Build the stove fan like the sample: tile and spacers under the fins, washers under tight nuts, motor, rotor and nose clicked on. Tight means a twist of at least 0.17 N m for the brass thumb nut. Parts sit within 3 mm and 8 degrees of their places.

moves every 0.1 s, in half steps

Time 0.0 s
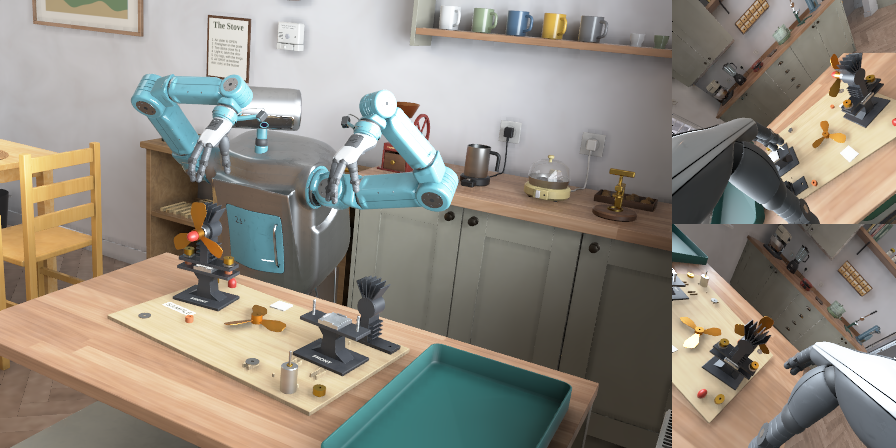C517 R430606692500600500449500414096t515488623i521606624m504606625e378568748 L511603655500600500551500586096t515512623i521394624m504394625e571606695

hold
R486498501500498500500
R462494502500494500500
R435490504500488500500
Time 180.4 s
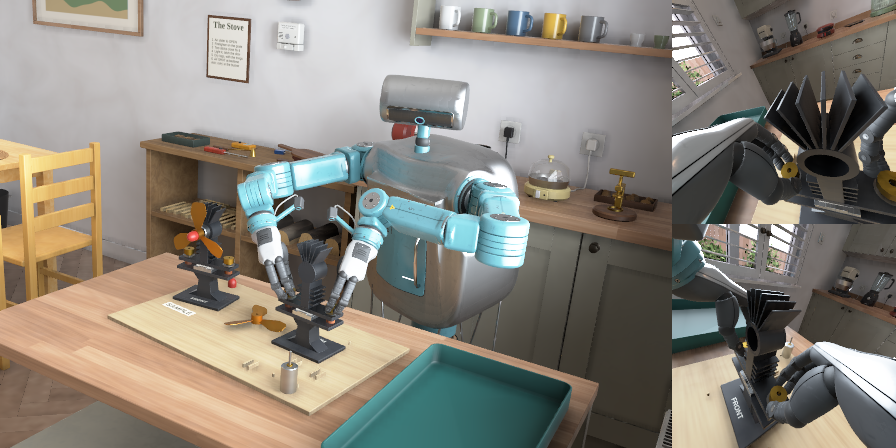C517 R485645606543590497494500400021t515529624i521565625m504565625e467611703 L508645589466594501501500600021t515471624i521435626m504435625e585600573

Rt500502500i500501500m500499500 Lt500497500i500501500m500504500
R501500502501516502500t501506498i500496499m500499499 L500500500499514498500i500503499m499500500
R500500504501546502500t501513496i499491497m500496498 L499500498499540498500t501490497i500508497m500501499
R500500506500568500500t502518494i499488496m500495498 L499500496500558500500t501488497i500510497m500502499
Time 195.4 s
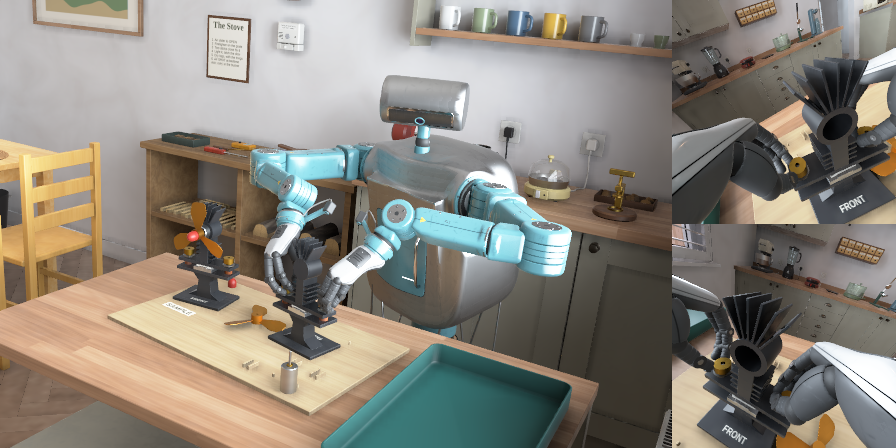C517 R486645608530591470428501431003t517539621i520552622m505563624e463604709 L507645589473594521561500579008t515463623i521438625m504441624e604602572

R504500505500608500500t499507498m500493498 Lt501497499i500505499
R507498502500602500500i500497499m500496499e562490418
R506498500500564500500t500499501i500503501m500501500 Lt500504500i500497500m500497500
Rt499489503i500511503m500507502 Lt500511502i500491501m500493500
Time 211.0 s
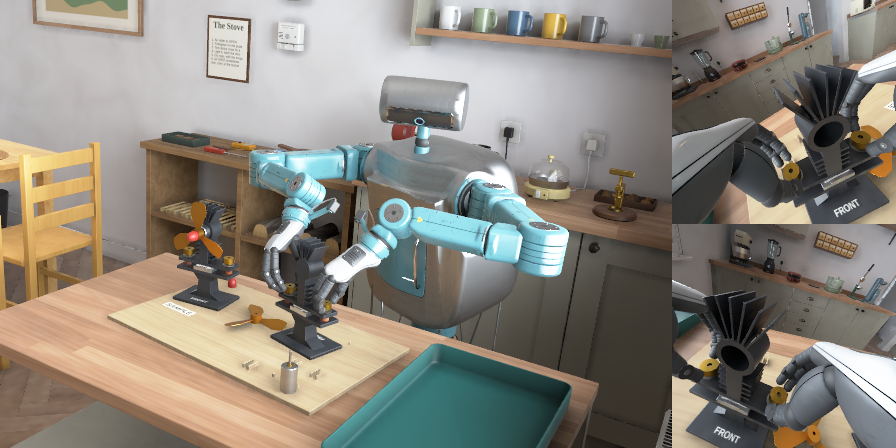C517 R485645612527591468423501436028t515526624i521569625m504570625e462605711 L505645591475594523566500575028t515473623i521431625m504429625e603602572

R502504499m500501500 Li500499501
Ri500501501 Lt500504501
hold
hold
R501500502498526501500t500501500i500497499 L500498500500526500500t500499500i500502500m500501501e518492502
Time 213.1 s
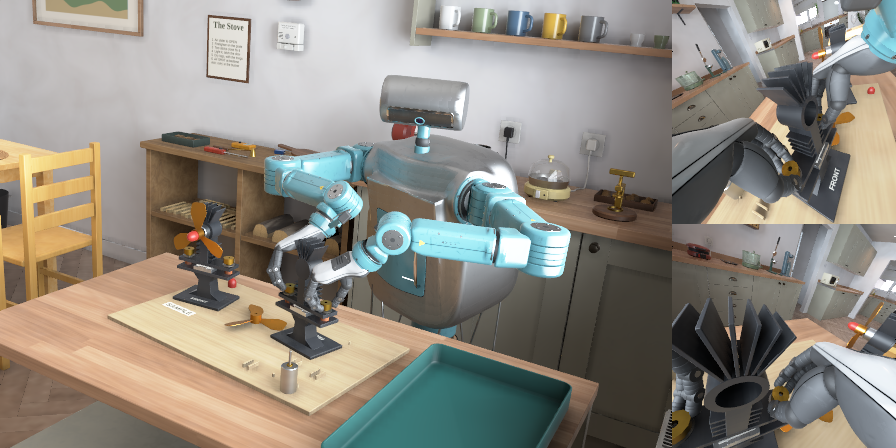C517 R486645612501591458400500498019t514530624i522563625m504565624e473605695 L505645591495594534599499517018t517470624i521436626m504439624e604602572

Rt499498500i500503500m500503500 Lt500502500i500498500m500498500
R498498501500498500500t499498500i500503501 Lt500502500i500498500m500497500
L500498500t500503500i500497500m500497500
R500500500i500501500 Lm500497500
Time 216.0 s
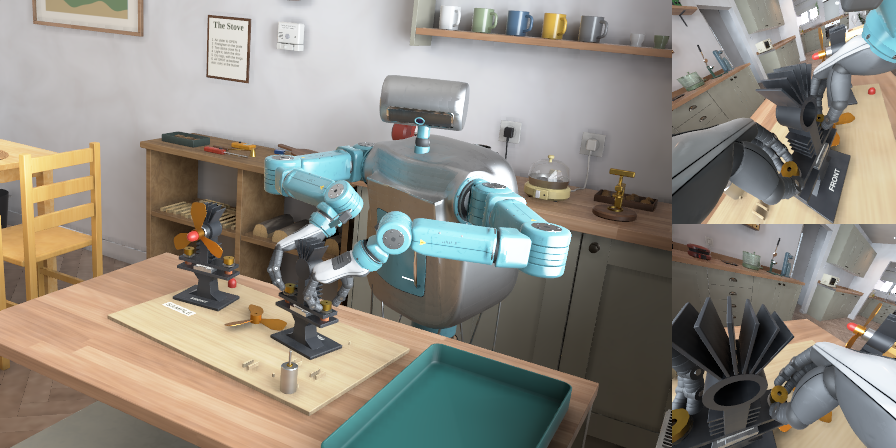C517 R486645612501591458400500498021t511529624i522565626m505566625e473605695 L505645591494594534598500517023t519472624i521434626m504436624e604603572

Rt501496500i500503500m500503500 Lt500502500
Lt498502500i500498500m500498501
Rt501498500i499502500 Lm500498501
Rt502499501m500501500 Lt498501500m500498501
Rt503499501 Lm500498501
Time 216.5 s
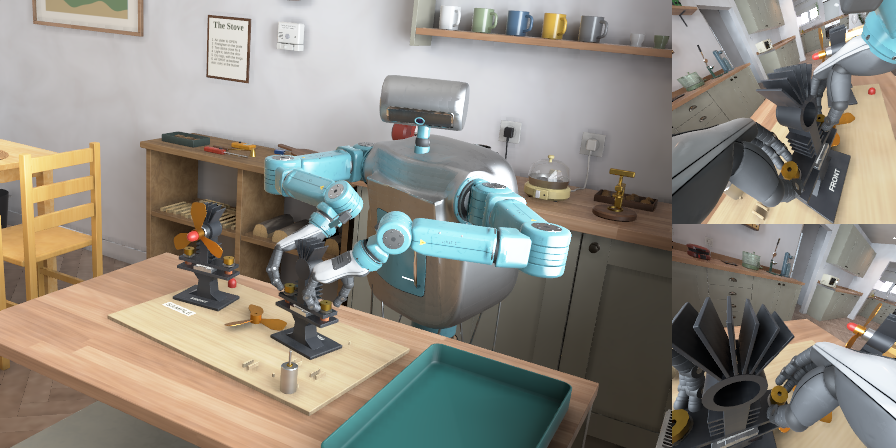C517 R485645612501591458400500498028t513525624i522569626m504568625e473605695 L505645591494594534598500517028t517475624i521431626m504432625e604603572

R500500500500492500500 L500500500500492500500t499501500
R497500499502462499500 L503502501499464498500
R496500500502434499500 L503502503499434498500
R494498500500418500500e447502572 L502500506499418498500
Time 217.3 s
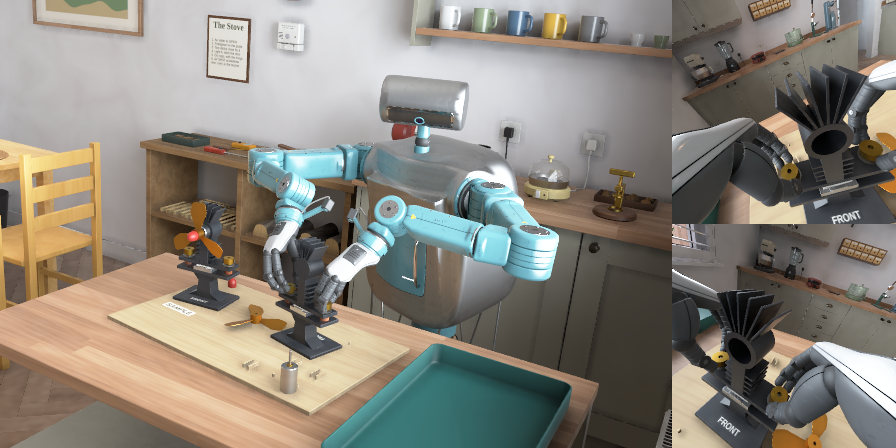C517 R485645612533591474437501422022t515529625i521565626m505566625e461604713 L505645591471594518551500586025t515473624i521436625m504431626e599604572

Rt500505500i500494500m500495500 L502502499t500496500i500504500
Rt501500500i500499500m500498500 Lt500499500m500501500
R500502500500502500500t501510497i499493497m500497498 L500502500t501490497i499506498m500504499
R500504500500504500500t502522492i499486494m500494497 L500504500t502478492i499513495m500508497
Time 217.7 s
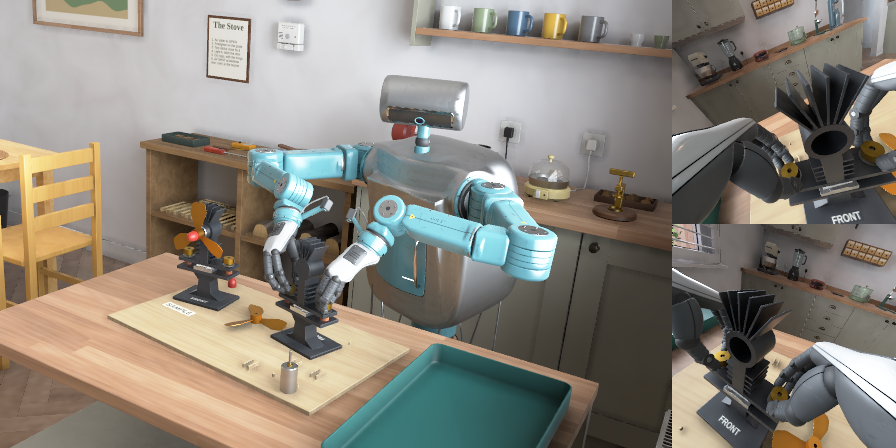C517 R485645612533591474437500422018t515530624i521563625m504564625e461605713 L505645591471594518551500586020t515471624i521438625m504434625e598604572

R503506501500520500500t503531487i499479492m500490496 L499506498500520500500t503469487i499519492m501510496
R503506501500542500500t503528489i499481493m500491497e510494481 L499506496500544500500t503471488
R503506501500556500500t501521492i498485495m500493497 L498506494500556500500i499521492
R501506504502560499500t502523491i498485494m500492497 L497506497500560500500t502472489m500504499
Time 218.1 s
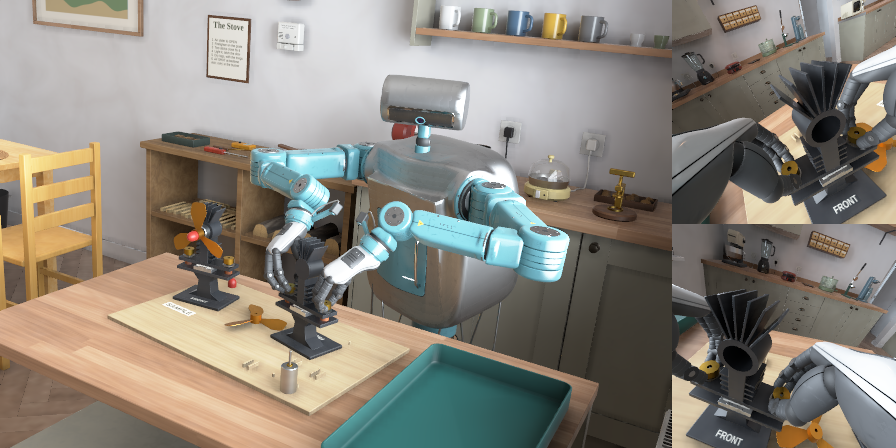C517 R486645612524591465417500444015t514533624i521561625m504565625e462604710 L505646591477594525574500568015t517468624i523437625m505439623e603604572

R501506504502562499500t503526489i498483493m500490496 L497504497500562500500
R500506504503562501500t505527489i499482493m500488496e533494448 L497504497500562500500
R500506504503562501500t507527489i499483493m500487495 L497504499500562500500
R500506504502562499500 L497504499500560500500
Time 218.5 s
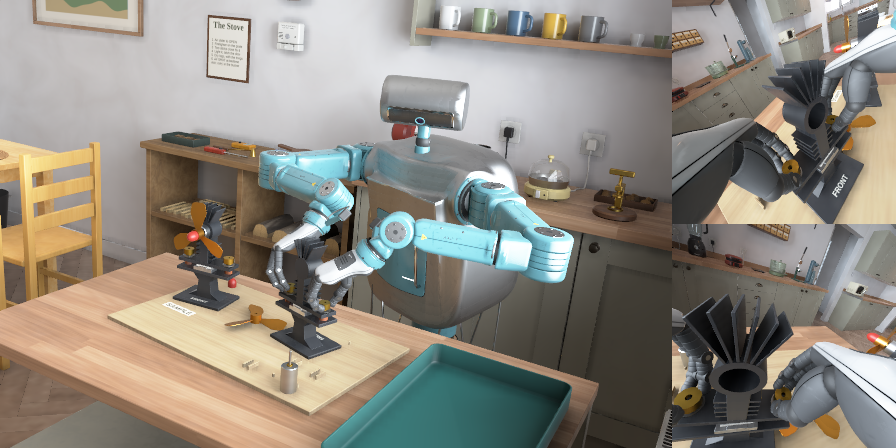C517 R486645612507591458401500483014t510533623i522558624m504566625e469603700 L505646591490594532595500531015t518467624i523436626m504440623e606605572

R499506503502544499500t509527489i498485494 L498504501502542499500t499474489i497523491
R497506503502522499500 L501504502502520499500
Rt512528488i499487494
Rt502523491i500493497 Lt498478491i497521492m500502499
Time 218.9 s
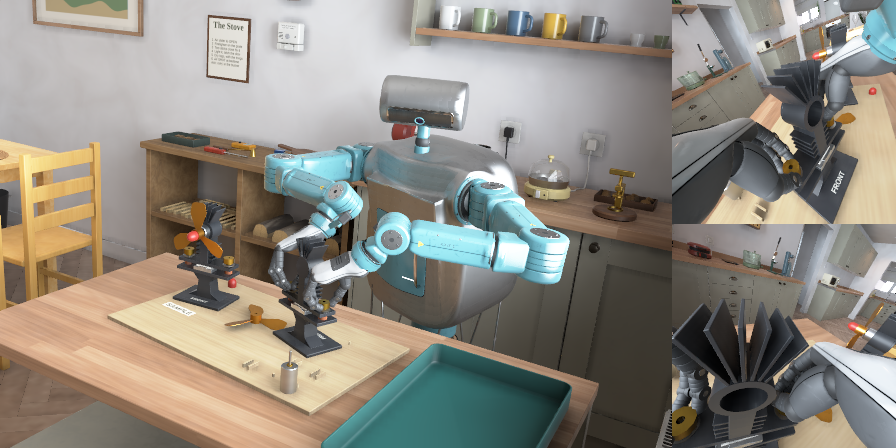C517 R485646612501591458400500498000t520543621i521553622m504557622e473604695 L505646592494594534598500518014t518467624i523436626m504440623e604605572

R499500503500500500500t497503499i500499500m500499500 L504502499t499490497i498509498m500501500
R500494500t496491503i500500501m500508503 L503498497t501500500i500499500m500499500
Rt496491502i500501500m500509502 Lt501501500i501499500m500499500
Rt497490501i500505500m500508501 L501498497t501502500i501499500m500498500
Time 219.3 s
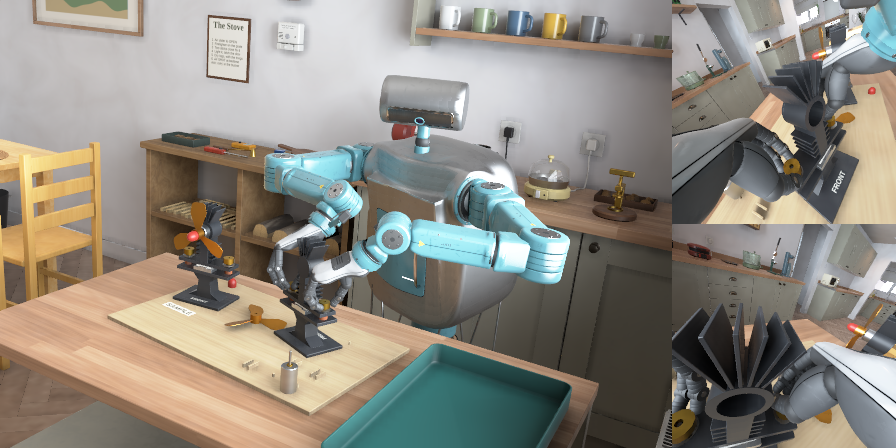C517 R485645612501591458400500497007t519537623i521554623m504564624e473603695 L505645591494594534598499517018t519469624i524433626m504439623e604605572

Rt497491501i500506501m500506501 L500498500t500502500i500499500m500498500
Rt497490501i500508501m500506500 Lt500505500i500497499m500495500
R503500501t496489502i500508502m500503501 Lt498505500i498497499m500496501
Rt496490501i500507501m500500501 Lt497504500i498499499m500496501
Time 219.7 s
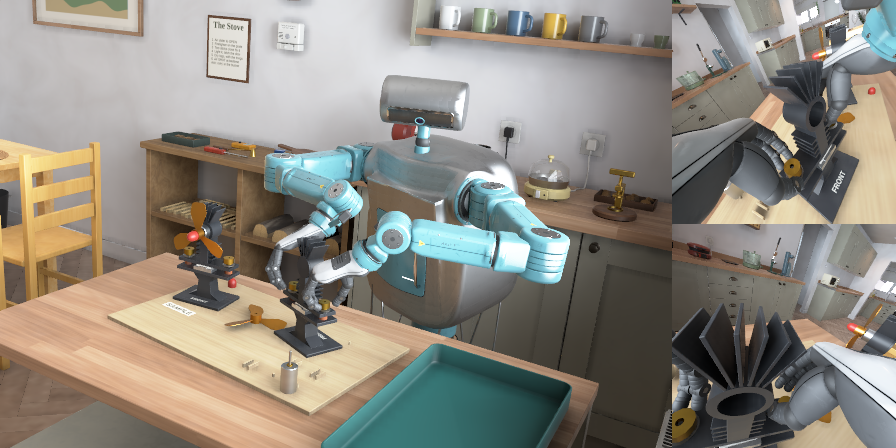C517 R486645612501591458400500497026t516526624i521564625m504570625e473603695 L505645591494594534598499517027t518473624i523430625m504434624e604605572

Rt498495501i500505501 Li498501500m500497502
Rt500499500i500503500m500499500
Rt501502500i500502500
Lm500499500
Lt499501500
R500494500
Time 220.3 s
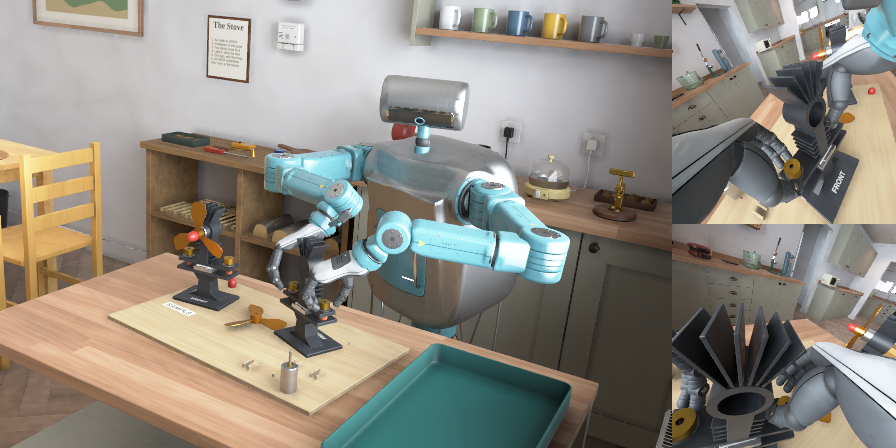C517 R486645612501591458400500497029t515524624i521568625m504569625e473603695 L505645591494594534598499517029t516475624i521431625m504431625e604605572

R500480500e500482500
R500468500500496500500t500498500i500503500m500503500
R500472500500490500500
R499482503500480500500
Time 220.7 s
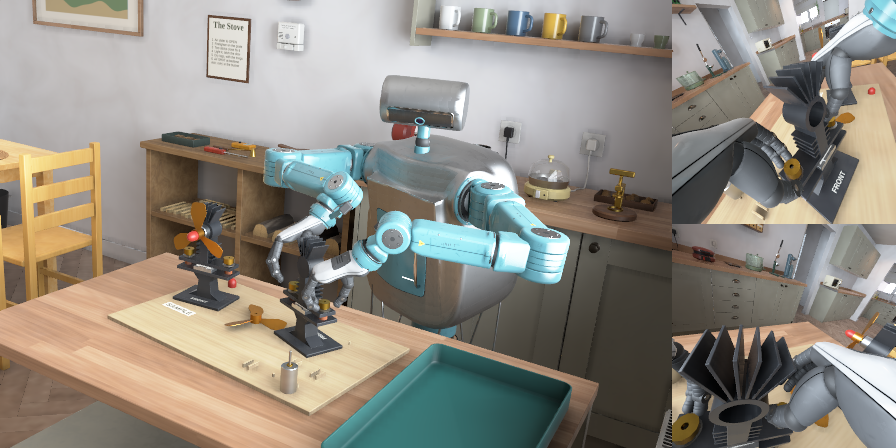C517 R486640612503591458400500494032t515523624i521571625m504571625e473600696 L505645591494594534598499517029t515475624i521431625m504431625e604605572

R498492505500468500500
R499498509500458500500
R501500513500452500500
R501500513500450500500e465502553
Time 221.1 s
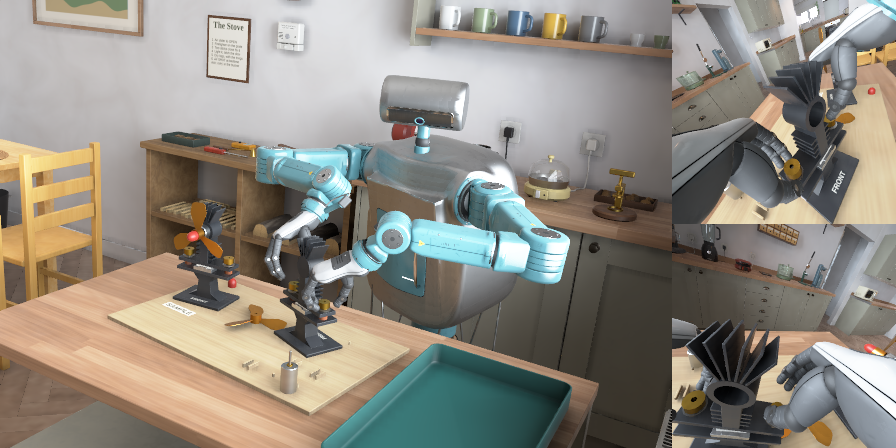C517 R486639614514591461406500467034t515523624i521571625m504572625e466601704 L505645591494594534598499517029t515475624i521431625m504431625e604605572

R500498511499452498500e468500551
R500496511499456498500
R499496509499464498500
R500500504500470500500
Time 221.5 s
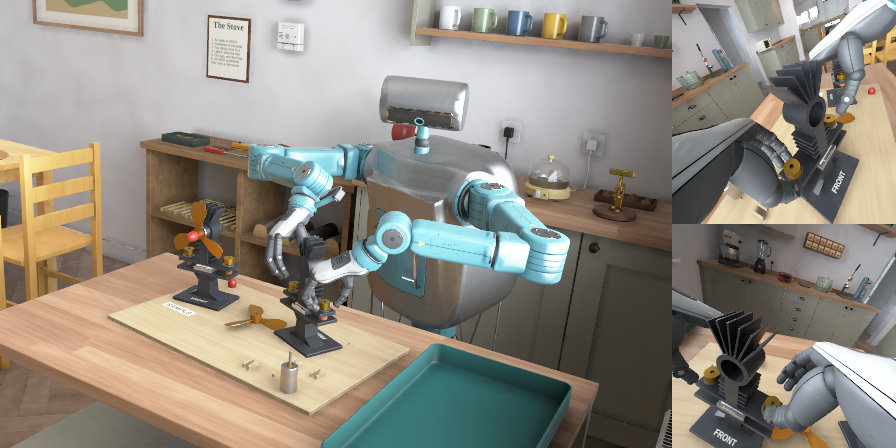C517 R486638616526591467421500439034t515523624i521571625m504572625e461601713 L505645591494594534598499517029t515475624i521431625m504431625e604605572

R501502502498478501500
R498502501497484499500
R500502500
hold
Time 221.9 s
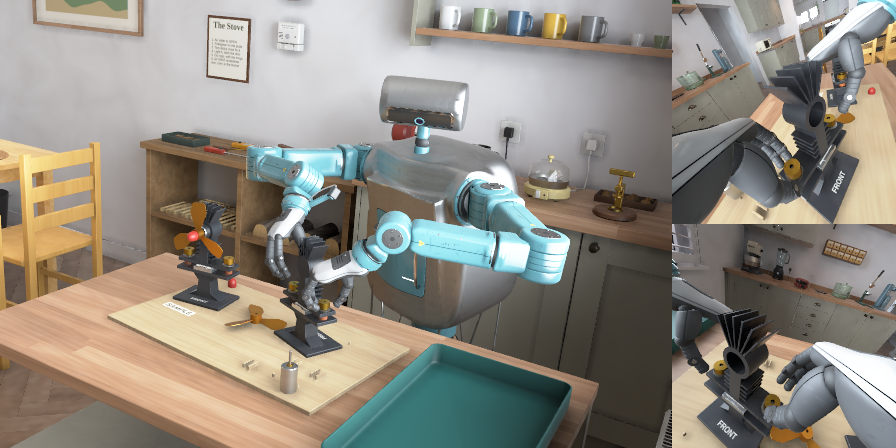C517 R486639617530590469429500430034t515523624i521571625m504572625e459603716 L505645591494594534598499517029t515475624i521431625m504431625e604605572

hold
R500500500
hold
hold
R502516499503500501500t500502500m500499500
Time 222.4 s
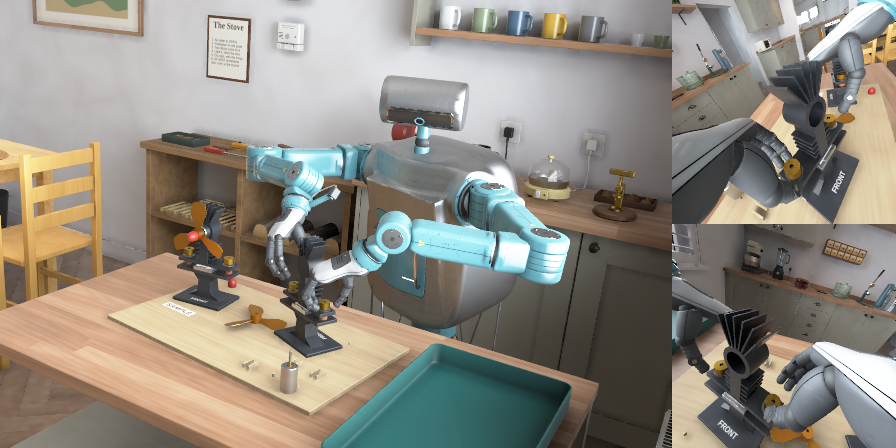C517 R487639616530590469429500430034t515523624i521571625m504572625e459603716 L505645591494594534598499517029t515475624i521431625m504431625e604605572

R503532497t500501500i500499500
R505534496
R505524496
R503512497
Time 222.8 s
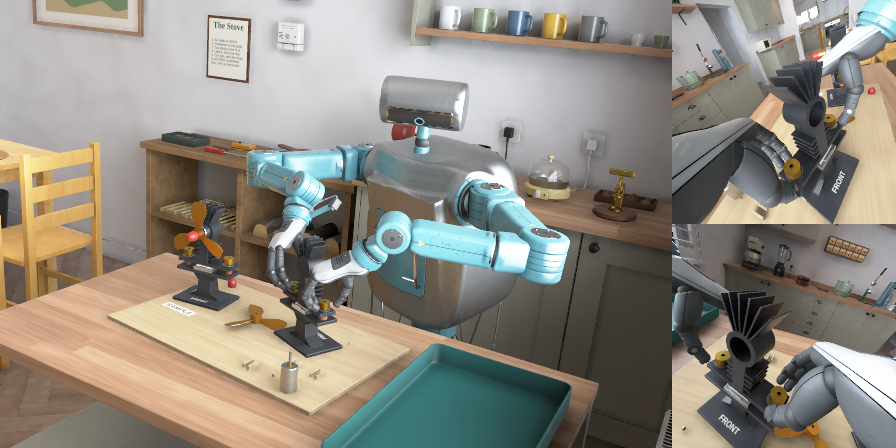C517 R488645616530591470429500430032t515524624i521570625m504571625e460606715 L505645591495594534598499517029t515475624i521431625m504431625e604605572

hold
R500502500502502499500
hold
R500500500500500500500
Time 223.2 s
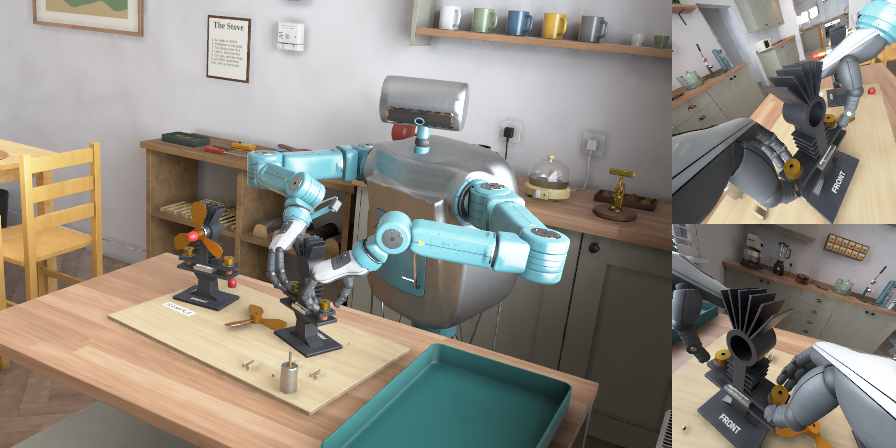C517 R488645616530591471428501430032t515524624i521570625m504571625e460606714 L505645591494594534598499517029t515475624i521431625m504431625e604605572

Rt500505500i500496500m500495500 Lt500496500i500505500m500505500
Ri500490500
Rm500495500 Li500501500m500505500
Rt500504500i500496500m500500499 Lt500497500m500505500
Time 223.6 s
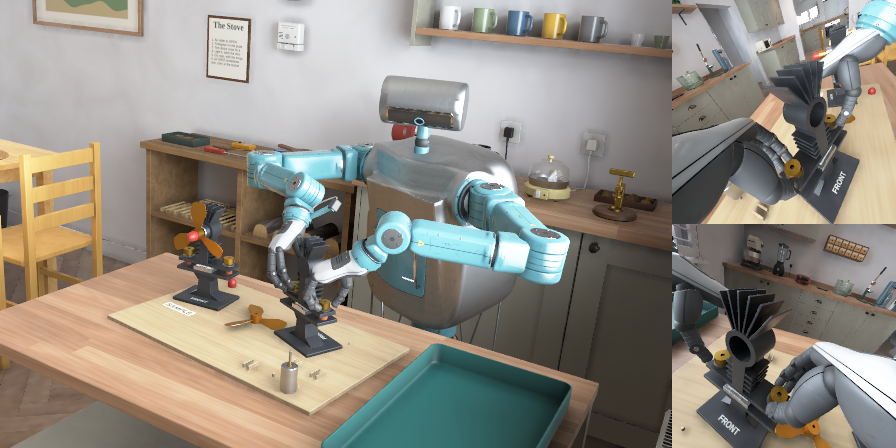C517 R487645616529591470428500430022t515528624i521563626m504567626e460606714 L505645591494594534598499517022t515471624i521433626m504437625e604605572

Rt500501500i500502500
Rt500506499i500495499m500496499 Lt500497501m500502500
Rt501513496i500489497m500493499 Lt500497501
Rt502518494i499485495m500491498 Lt500500499i500503500m500501500
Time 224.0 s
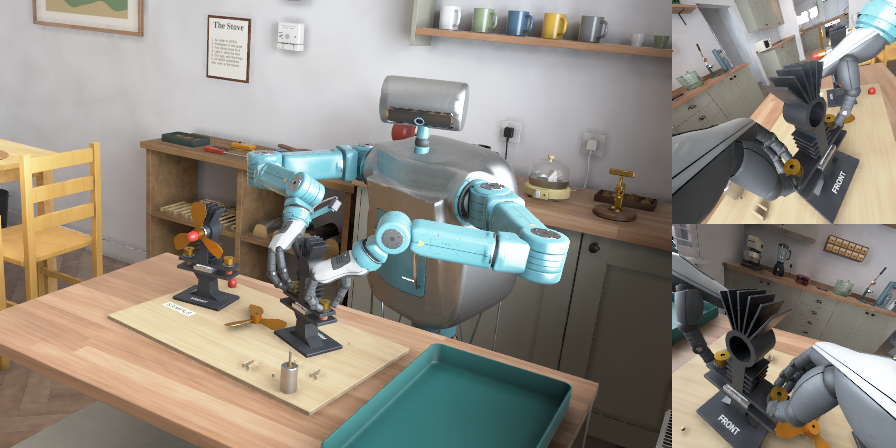C517 R487645616529591470428500430020t515530624i521562625m504567626e460606714 L505645591495594534598499517018t515469625i521432626m504439625e604605572

Ri499487495 Lt500494497i500507498m500503499
Ri499488496 Lt501488496i499511497m500505498
Lt501486496i499512497m500505498
Lt501486496i499512497m500505498
R499502498502496499500 L504500499500496500500
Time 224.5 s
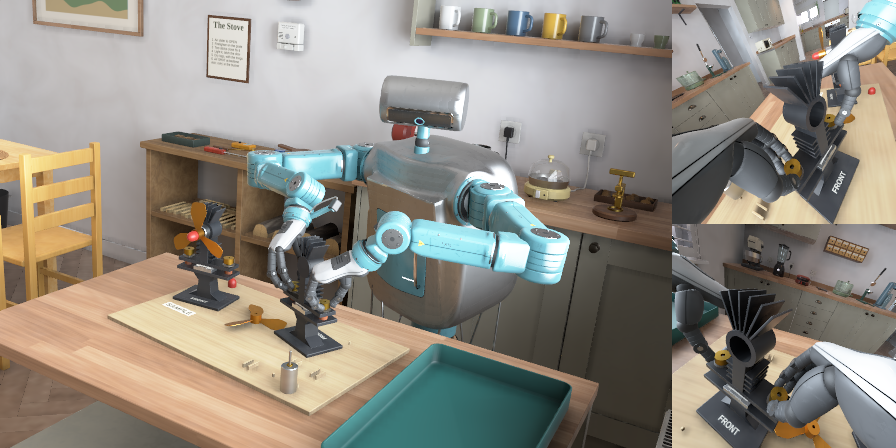C517 R487645616529591470429500430019t515530624i521562625m504567625e460606714 L505645591494594534598499518014t515467623i521434626m504442624e604605572

R496502491502490499500 L507500497500488500500
R494502485500486500500e502494495 L509500496500484500500t501486496i500513496
R493500481499484498500 L510500494500484500500t501484495i499515495m500505499
R492500480499482498500 L509500494500484500500i499516495
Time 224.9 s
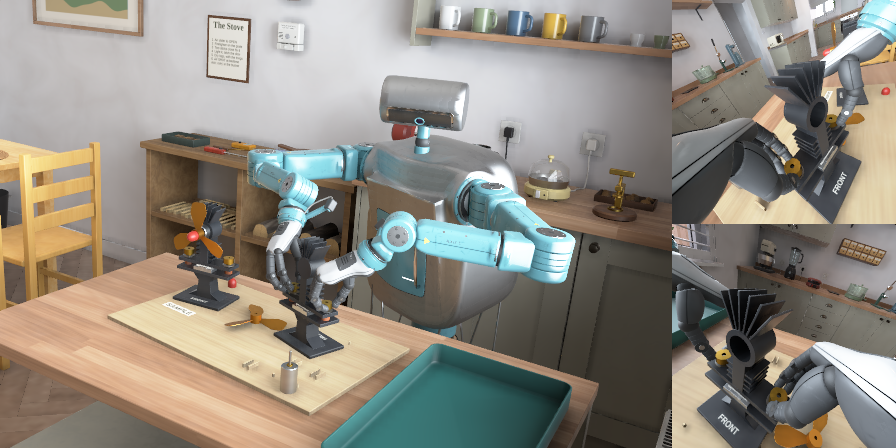C517 R487645613533591474437501423019t515529624i521561625m503565625e460605714 L507645590491594533596500528013t515466624i521434626m504444624e607605572

R492500480500482500500 L509500494500482500500t502484494
R495502481500484500500 L509500494500482500500
R495502481500484500500 L509500496500484500500t501486495i499514496m501502499
R495502481500484500500 L509500496500484500500t501487496i499513496
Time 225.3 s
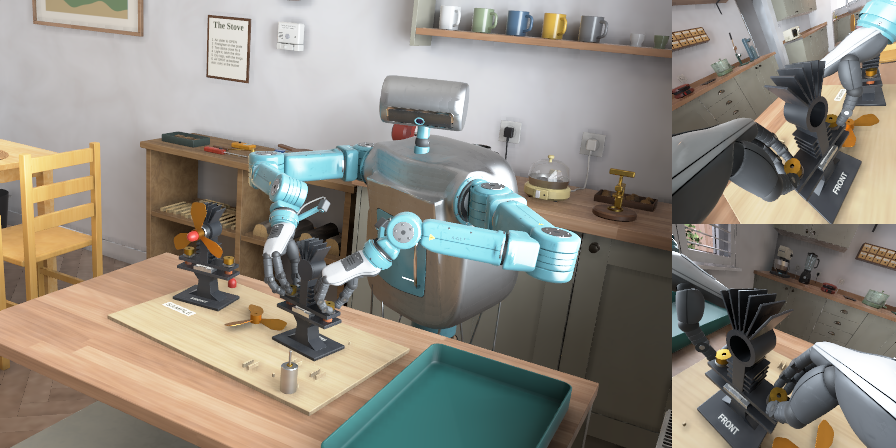C517 R485645609535591478447501415019t515528624i520561625m503565625e461606712 L508645589486594532592500540012t515466623i521434626m504444625e609605573

R494500479500484500500 L509500496500482500500t501488496m501501499
R495500483499486498500t501510498i500495499m500497499 L506498498500486500500t500494498i500507498
Rt500501500i500501500m499500500 Lt499500500i500501500m499500500
Rt500499500m500501500 L500498500t500501500i500499500m499499500
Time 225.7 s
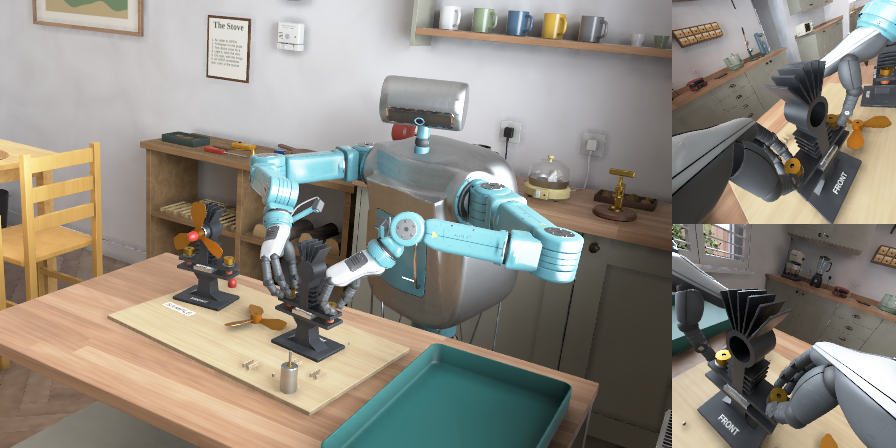C517 R485645607537591481454501411021t515527625i521562625m503565625e463607709 L509645589484594530588500547014t515467624i522432626m504444625e611605573

Rt500499500i500502500m500502500 Lt500501500i499499500m500498500
Rt500499500i500502500m500503500 Lt500502500i500498500m500497500
Rt500498500i500503500m500504500 Lt500503500i500498500m500497500
Rm500502500 Lt500506500i500496499m500488500
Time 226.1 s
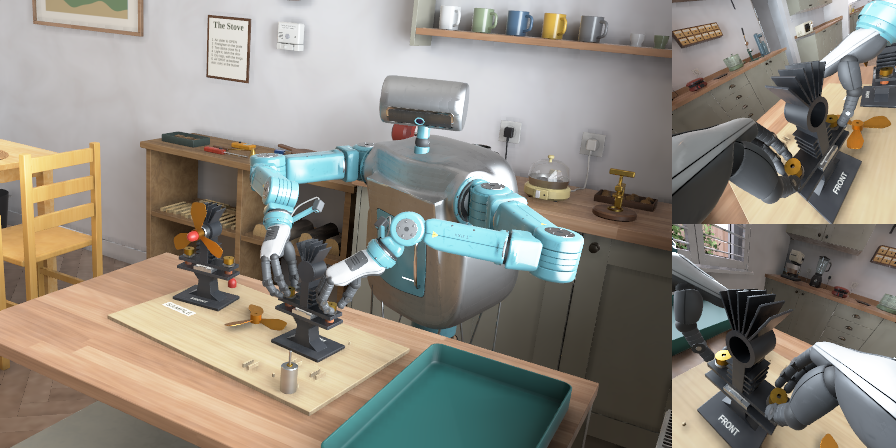C517 R485645607537591481453501412027t515525625i521564625m503569625e463607709 L509645589484594530588500547020t515470624i522430626m503440624e611605573

Rt501498499 Li500498499
Rt501500500i500503500 Lt500504501i500501500m501493501
Ri500503500m501500500 Li500503500
Rt500501500
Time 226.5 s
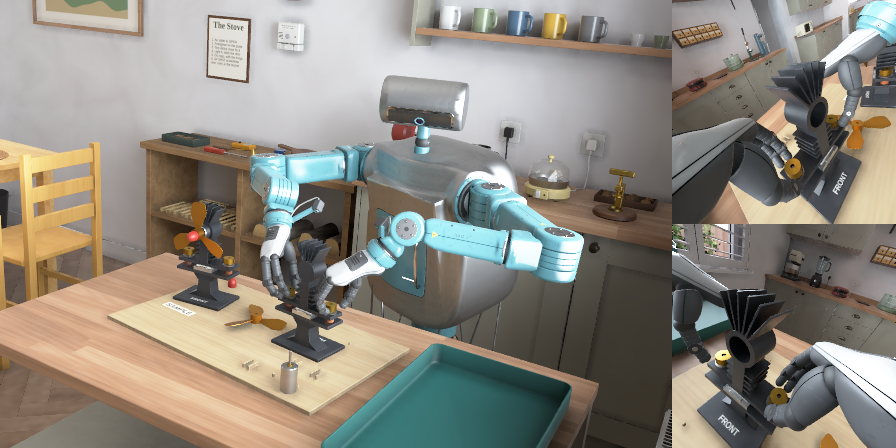C517 R485645607537591481453501412029t515524624i521568625m504569625e463607709 L509645589484594530588500547029t515475625i522431625m504431625e611605573

Ri500502500
hold
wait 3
R501500502500502500500 L501502504499466498500
R501500504500504500500 L500504506499430498500
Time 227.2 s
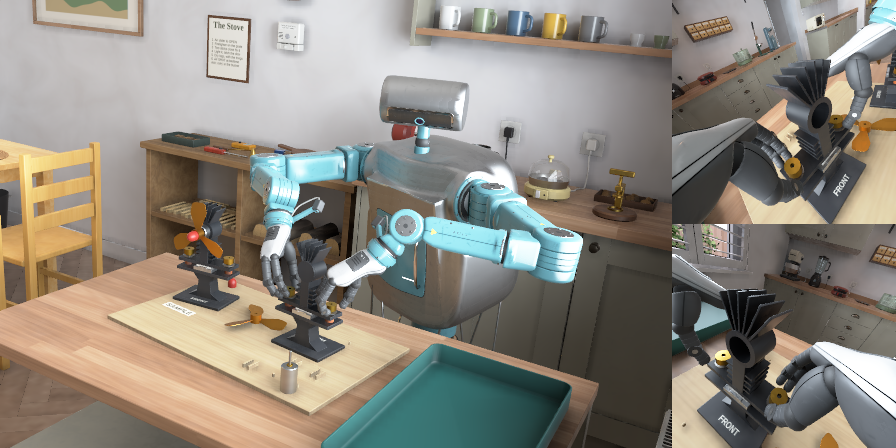C517 R485645607537591481453501412029t515525624i521569625m504569625e463607709 L509645589480594528580499560029t515475625i522431625m504431625e610605573

R501500504500506500500 L497500508500410500500e448496493
R501500504500506500500t500501500i500499500m500499500 L495500509500408500500t500497500i500502500m500502500
R501500502500506500500t500504500i500494500m500495500 L495500504498434501500t500494500i500505500m500505500
Ri500491500 L498500501498470501500t500494500m500505500
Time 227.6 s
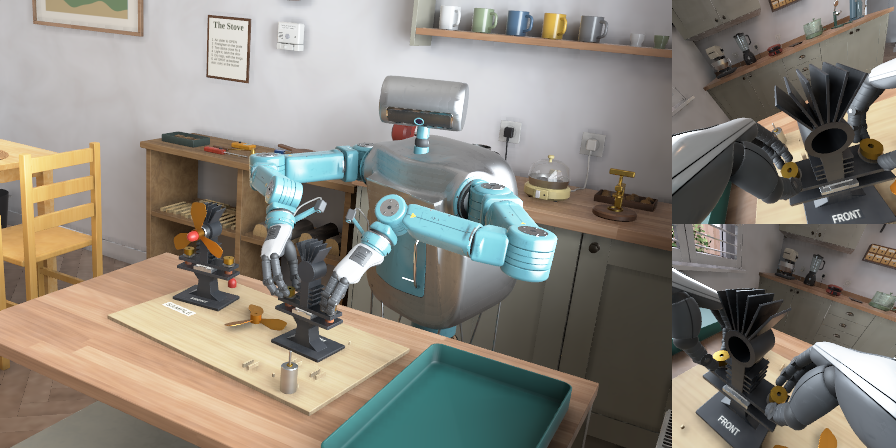C517 R485645607536591479449500414024t516527624i521566625m504567625e462606710 L508645590469594513538500592023t515472625i522434625m504434625e598605572

Rt500504500i500496500m500498500 Lt500497500i500505500m500505500
Rt500504500m500500499 Lt500500499i500505500m500505500
R503504501t500508498i500494498m500496499 L500502500t501494498i499502499m500501499
R503504501500502500500t502519494i500486495m500492497 L500504500500502500500t502481495i499509497m500503498
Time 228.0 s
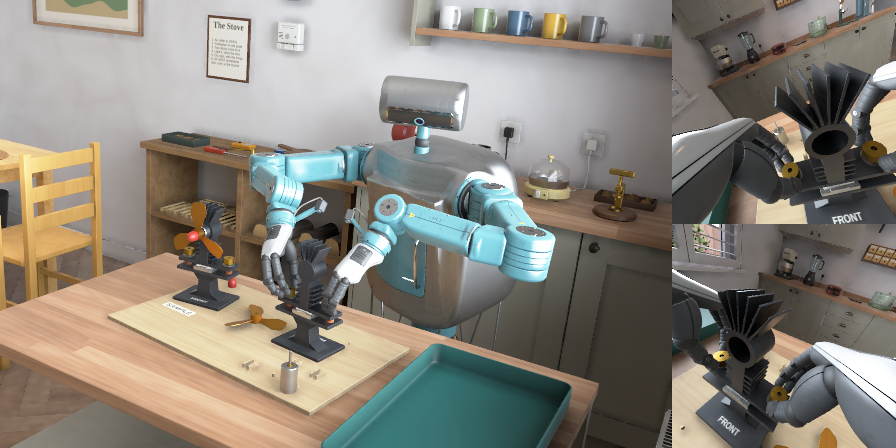C517 R485645607536591479449500414021t515529624i521563625m504567625e462606710 L508645590469594513538500593019t515471624i521437625m504438625e597605572

R503506501500520500500t503528489i499480493m500488496 L500506500500520500500t503471490i499516494m500506497
R503508503500542500500t503528489i499480493 L499506498500544500500t503468487i499519492m500508496
R503508503502556499500t504527489i499481493m501487495e511488483 L499506496502558499500i499520492m500509496
R501510504502562499500t506527489m501485494e517488472 L499506496502562499500
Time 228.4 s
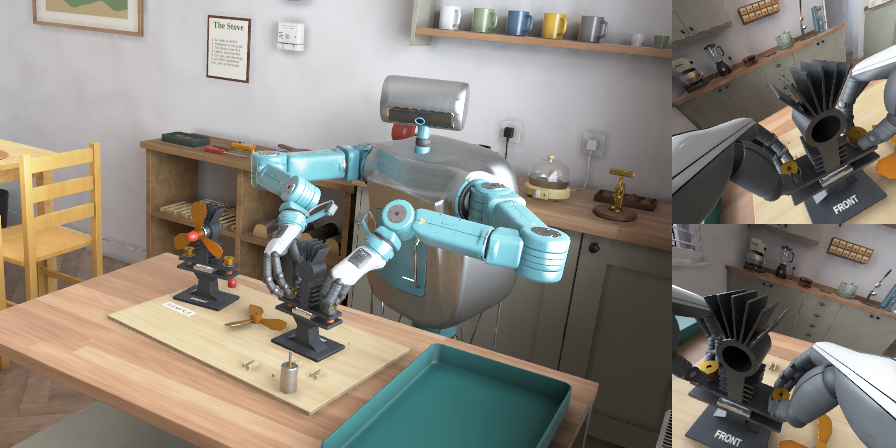C517 R486645607528591469426500433018t515531624i521560625m505569626e463605709 L508646590474594522564500577015t519468624i522437625m504440623e604605572

R500508504502562499500i499483493e522492463 L499504496500562500500t499470487m501507498
R500508504502562499500e527496459 L499504496500560500500t497470487
R498506505502564499500i499487494m499484494e533496453 L499504498500560500500
R497506503502562499500 L499502498502560499500t493470487i498520492m501503500
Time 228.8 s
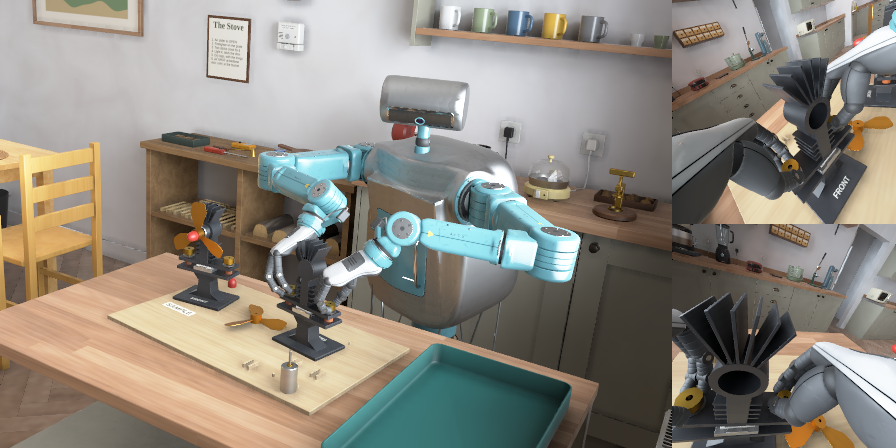C517 R486646607513590459405500470007t519536622i520551621m505565625e469604701 L508646590485594530590500544013t524467624i522436625m504442622e609605573

R495504504502544499500t502525490i500491497m499484494 L501502497502544499500t491471487i498521492
R495502504502522499500i500492497m500491497
Rt499517492i500488495m500498500 L500502500t490471487
Rt500516493i499488495m500499501 L500502500500502500500t491475489i499518493
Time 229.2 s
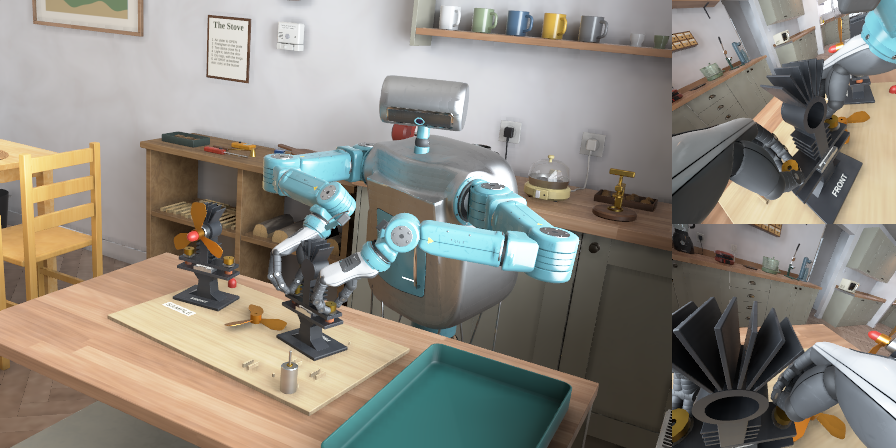C517 R485646608507591458401500484000t519544620i521553623m505553621e472604696 L508646590489594532595500531014t523467624i521437625m504441623e609605573

R500498500t499511495i499492497m500502501 L500500500t496489497i500508498m500502500
R500494500t498496501i500504501m500509503 L502496499t501500500i500499500m500500499
R500494500500498500500t497483503i501513502m500515503 L502496499502500499500t500501500m500499500
Rt497482503i501515502m499513503 L500496500t500501500i500498500m500498500
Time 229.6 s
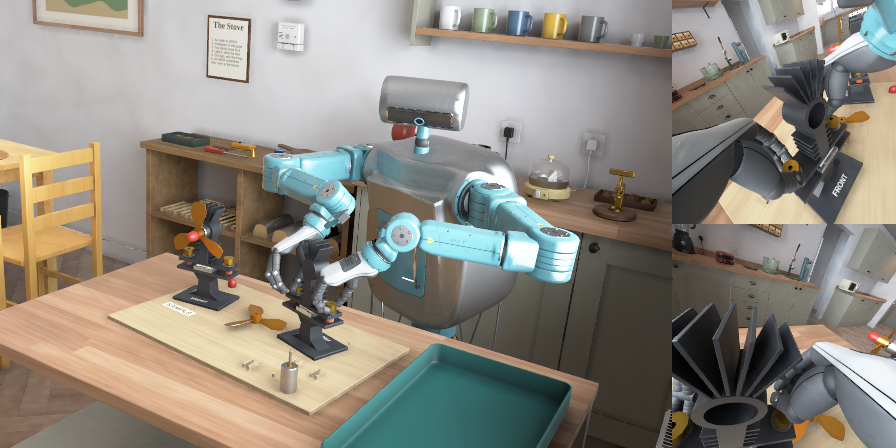C517 R485645607507591459401500484010t517538622i520562624m505564624e472604696 L508646590490594532595500531018t524470625i521435625m504440623e609605573

Rt497481503 Lt499501500i500498500m500498500
Rt497484503m500503501 Lt499504499i500496500m500496500
R502502499t497488501 Lt495506499m500495501
Rt498493501 Lt492505499i500499500m500495501
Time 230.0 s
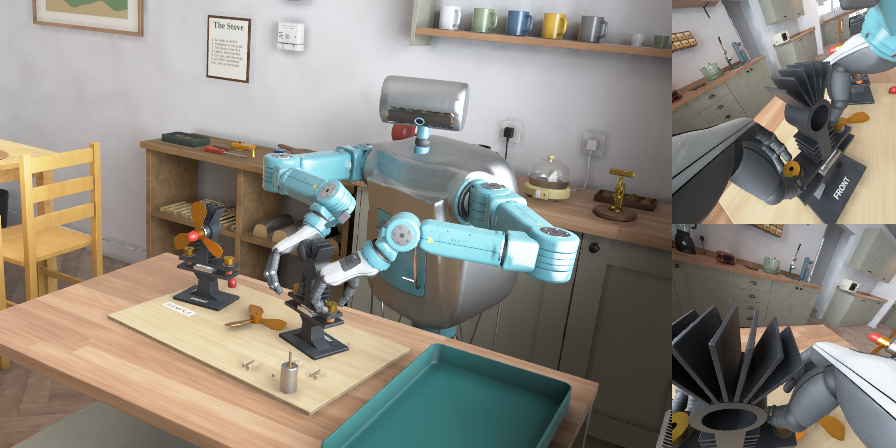C517 R485645607507591459401500483033t515520625i521569625m504568625e472604696 L508645590490594533595500531027t520475624i521431625m504435624e609605573

Rt498496500 Lt494502500m500496502
Rt498499500
Rt498502500
Rt499503500 Lt499499500m500499500
Rt499504500
R498492501t499502499i500502500m500503500
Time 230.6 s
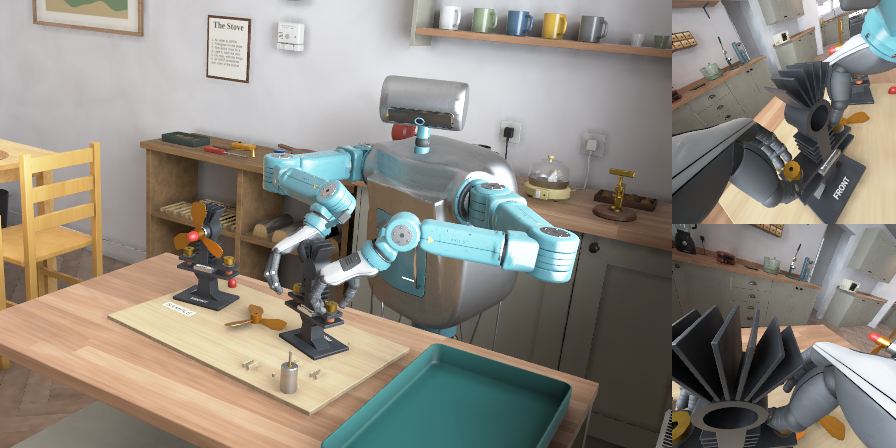C517 R486645607507591459401500483034t515520625i521569625m504569625e472604696 L508645590490594533595500531029t515476624i521432625m504431625e609605573

R498476501
R498464501500498500500t499501499
R501468502500490500500t500501500
R500476504500480500500t501501500
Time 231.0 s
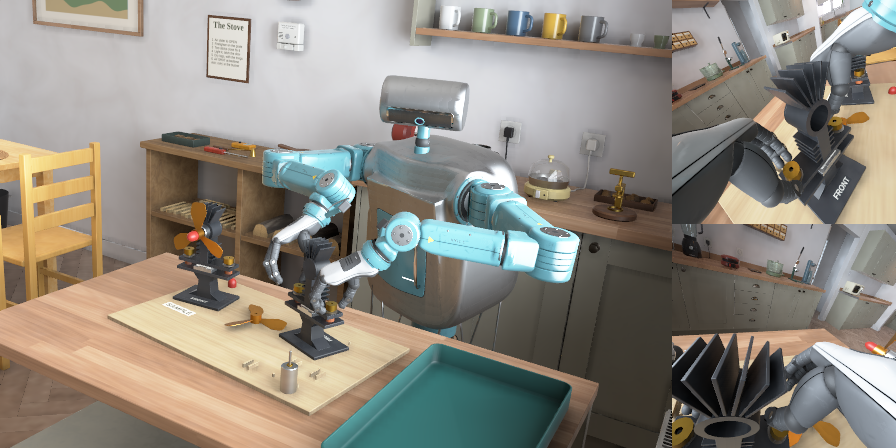C517 R485639608509591459402500479034t514522624i521571625m504571625e472601697 L508645590490594533595500531029t515475624i521432625m504431625e609605573

R499482509497472499500e476488531
R499482513497466499500
R498484516497462497500
R500488517497460497500
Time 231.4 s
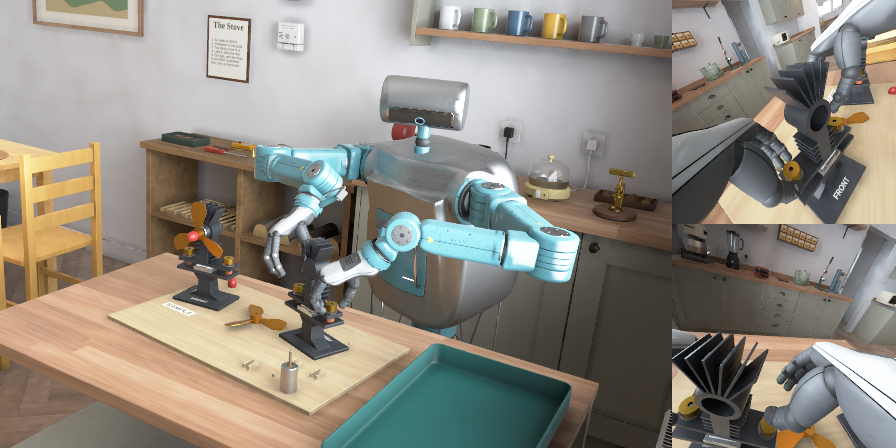C517 R486635611520590461411501455034t515522624i521571625m504571625e466600705 L508645590490594533595500531029t515475624i521432625m504431625e609605573

R507494517500462500500
R514502514501466504500
R517512511501470504500
R514518508503476501500
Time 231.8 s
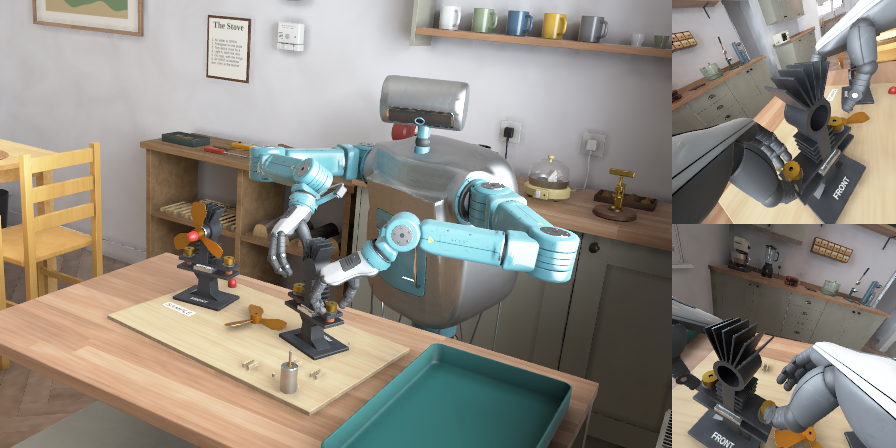C517 R488637614527591467424500435034t515522624i521571625m504571625e462601711 L508645590490594533595500531029t515475624i521432625m504431625e609605573

R509518505502482499500
R503512501500488500500
R500506500
R500502500500498500500
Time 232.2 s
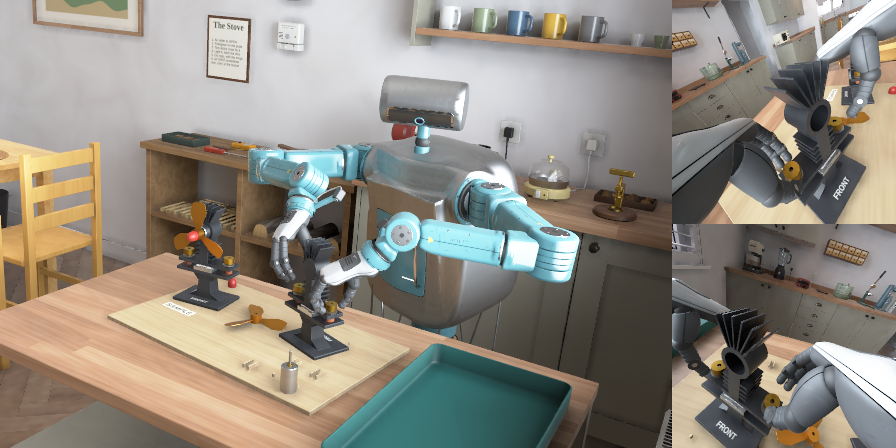C517 R489639614530591470429500430034t515522624i521571625m504571625e461603712 L508645590490594533595500531029t515475624i521432625m504431625e609605573

hold
hold
hold
R503516497t500501500i500499500m500499500e501502497
R504532494t501508499i500495499m500497499
